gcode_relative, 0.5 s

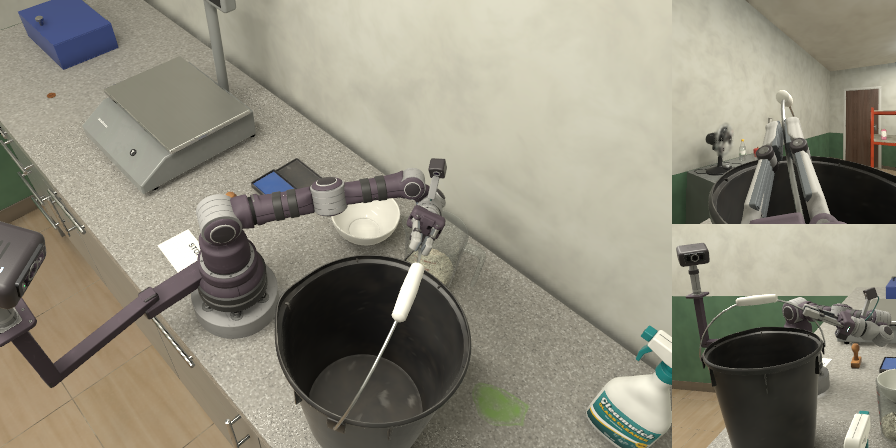R 308 153 1252, 49 -75 45, -87 -42 25, 3. Camera 606 -292 1891, -48 45 -75, 67 74 1

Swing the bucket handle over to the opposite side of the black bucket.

G91 G1 X-3.7 Y-1.8 Z1.1 A0.8 B-2.3 C-0.3 S0.7
